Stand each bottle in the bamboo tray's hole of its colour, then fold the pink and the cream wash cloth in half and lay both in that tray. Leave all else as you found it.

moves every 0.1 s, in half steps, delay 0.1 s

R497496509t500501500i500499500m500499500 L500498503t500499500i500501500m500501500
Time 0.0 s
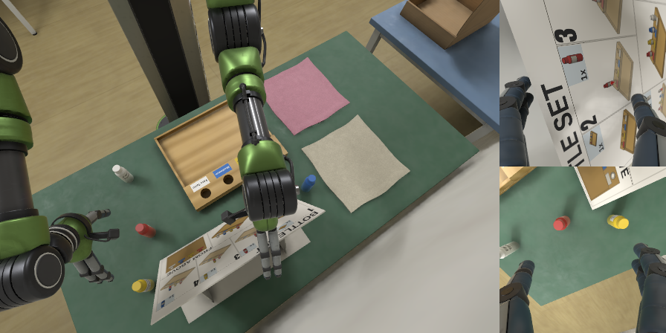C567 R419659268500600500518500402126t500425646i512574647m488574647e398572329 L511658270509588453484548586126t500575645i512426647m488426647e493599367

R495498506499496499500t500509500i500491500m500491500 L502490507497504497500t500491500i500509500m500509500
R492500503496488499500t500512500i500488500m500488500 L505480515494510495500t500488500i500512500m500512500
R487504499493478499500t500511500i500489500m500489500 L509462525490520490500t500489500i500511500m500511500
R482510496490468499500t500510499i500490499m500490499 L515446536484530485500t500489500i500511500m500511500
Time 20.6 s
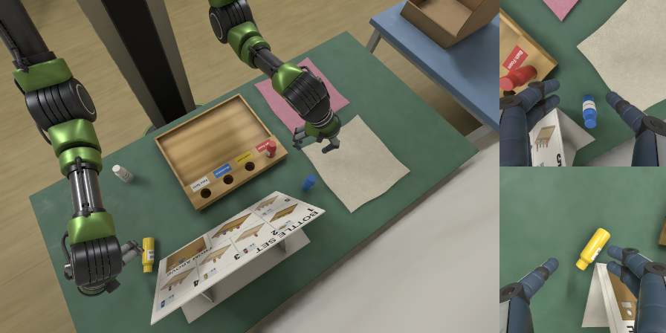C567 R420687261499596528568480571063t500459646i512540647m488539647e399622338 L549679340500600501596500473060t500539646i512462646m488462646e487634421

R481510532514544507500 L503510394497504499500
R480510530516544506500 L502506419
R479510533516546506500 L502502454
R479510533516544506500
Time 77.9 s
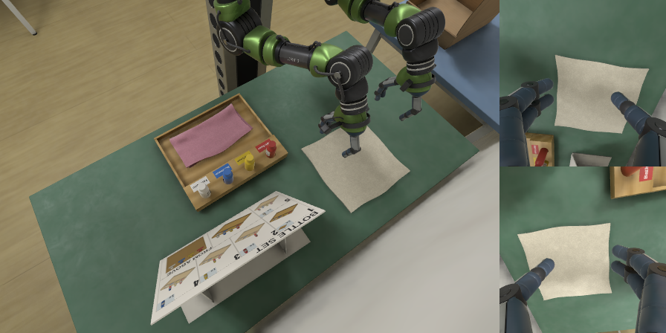C567 R565668344499600501449498586076t500453646i512546646m488545647e494636413 L613669375499600501558502418076t500547645i512454647m488454647e574636466

hold
hold
hold
hold
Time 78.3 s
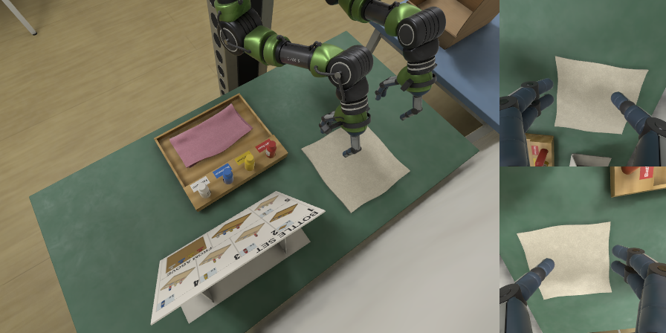C567 R564669343499600501449498586076t500453646i512546646m488545647e494636413 L612668374499600502557502418076t500547645i512454647m488454647e575636466

hold
R509510491 L509510491
R515524474 L515524474
R526544451 L527544448
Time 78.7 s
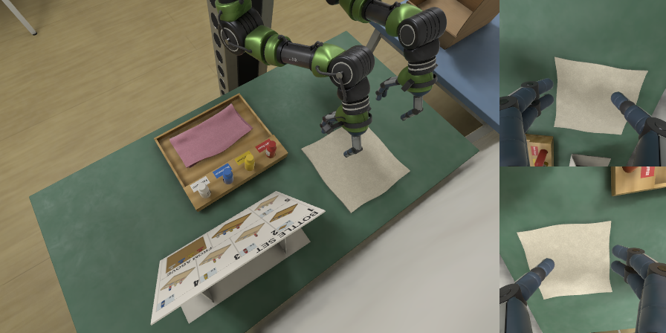C567 R566670342499600501449498586076t500453646i512546646m488545647e495636412 L613670373499600501557502418076t500547645i512454647m488454647e575636465

R536558434 L537558431
R537556435 L539558435500502500500
R530546449 L532546449
R518526472 L518526472
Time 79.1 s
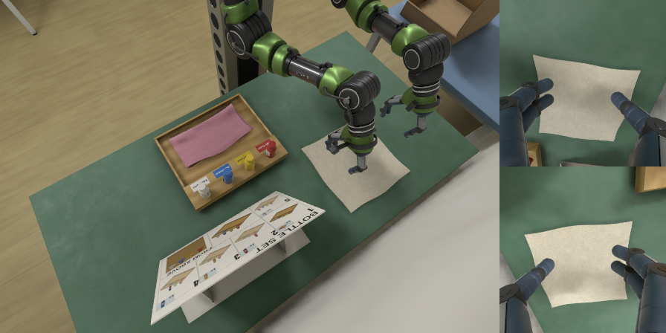C567 R571678332498600502449498586076t500453646i512546646m488545647e500633407 L618679363499600502557503418076t500547645i512454647m488454647e578633458

L506510489497500499500
hold
hold
hold
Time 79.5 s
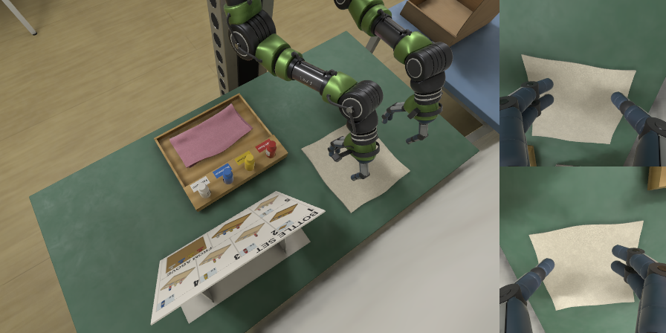C567 R573681330499600501449498586076t500453646i512546646m488545647e502632404 L620681360499600501557502418076t500547645i512454647m488454647e580632455

hold
R498522501 L498522501
R494548501 L495548502
R490586502 L490586502
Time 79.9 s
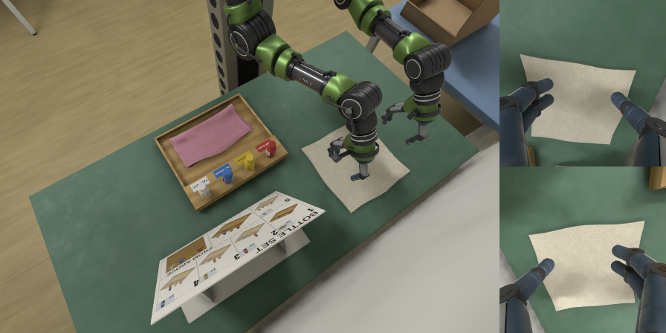C567 R573682330499600501449498586076t500453646i512546646m488545647e502632404 L620683360499600501557502418076t500547645i512454647m488454647e580632455

R488612503 L487612501
R490620502 L487620501
R492610501 L492610501
R496578502 L495578502
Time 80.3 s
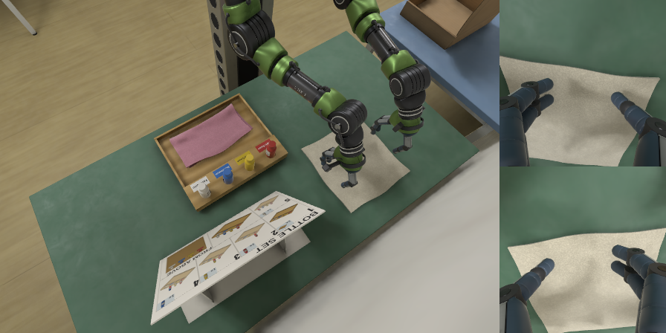C567 R571700330499600502449498586076t500453646i512546646m488545647e502632404 L618701360499600502557502418076t500547645i512454647m488454647e579632454

R497548503 L497546503
R499520503 L499518503
L499506503
hold
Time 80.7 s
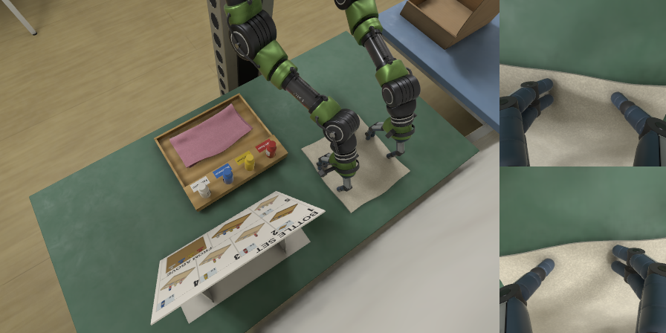C567 R571708330499600501449499586076t500453645i512546646m488545647e503631403 L618708360499600501557501418076t500547645i512454647m488454646e580631453

Rm500501500
hold
Ri500500501 Li500501500m500501500
Rt500505500i500494500m500495500 Lt500495500i500505500m500505500
Ri500495500
Rt500505500i500495500 Lt500495500m500505500
Rt500501500i500495500m500495500 Lt500495500i500505500m500505500
Lt500499500
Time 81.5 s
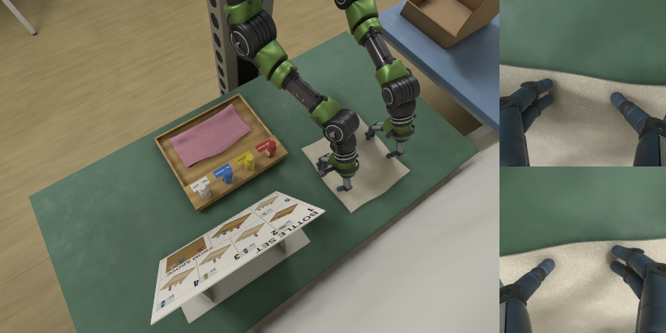C567 R571708330499600501449499586074t500453645i512545646m488544646e503631403 L618708360499600501557501418075t500546645i512454646m488454646e580631453

Ri500495500 Li500501500m500501500
Rt500501500i500494500m500495500 Lt500490500i500507500m500507500
Lt500481498i500514499m500514499
Rm500495500 Lt500475496i500519498m500519498
Rt500505500i500497500m500497500 Lt500477495i500520498m500519498
Rt500514500i500490500m500490500 Lt500481495i500520497m500519497
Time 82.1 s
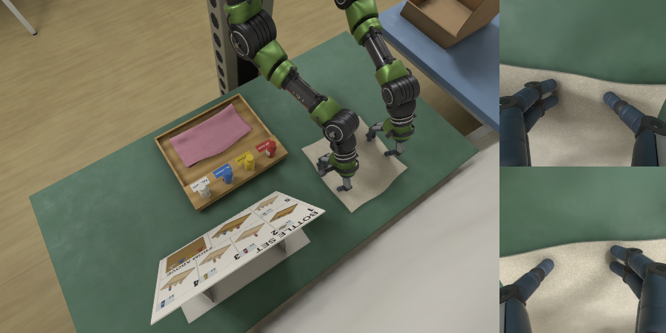C567 R571708330499600501449499586074t500453645i512543646m488543647e503631403 L618708360499600501557502418053t500532644i512461646m488463646e580630452

Rt500523497i500484498m500484498 Lt500486496i500519497m500517497
Rt500525496i500481498m500481497 Lt500489498i500517497m500515497
R499506503t500522495i500481497m500481497 L502502499t500492499i500514498m500513498
Rt500517496i500481497m500482497 Lt500493499i500511499m500510499
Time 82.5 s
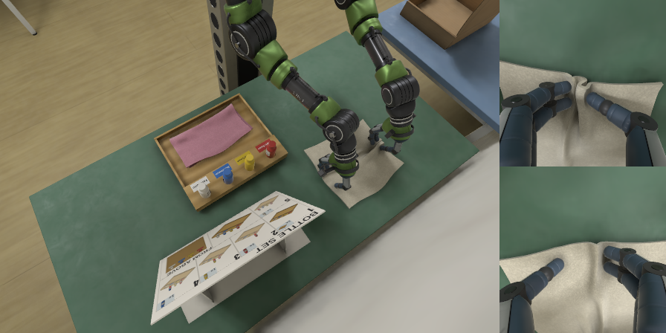C567 R571709330499600501449498586045t500471643i512533645m488533645e503631403 L618709360499600501557502418015t500512639i512479643m488481643e580631452

Rt500513497i500482497m500484497 Lt500493499i500510499m500509499
R499502498t500510498i500484497m500486497 Lt500492498i500510498m500510498
R499502498t500508499i500487498m500488498 Li500510497m500511497
Rt500507499i500489498m500489498 Lt500491497i500511497m500511497
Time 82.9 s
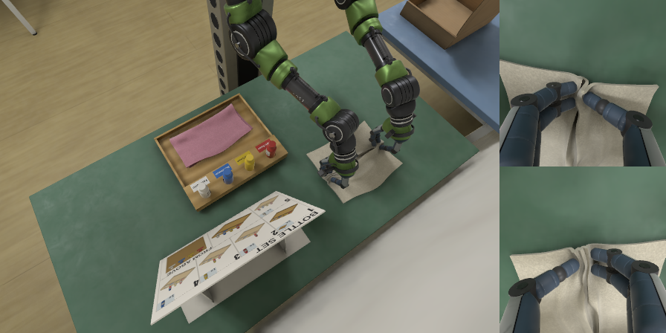C567 R571709330499600501449498586010t500489639i512515643m488515643e503631403 L618708360499600501557502418006t500508640i512485644m488485644e580630452

Rt500507498i500490498m500489498 Lm500511497
Rt500508497i500489497m500488497 L501506502t500491497i500511497
R499504498t500508497i500489497 Lt500490496i500511496m500512496
Rt500509497i500489497m500488496 Li500512496
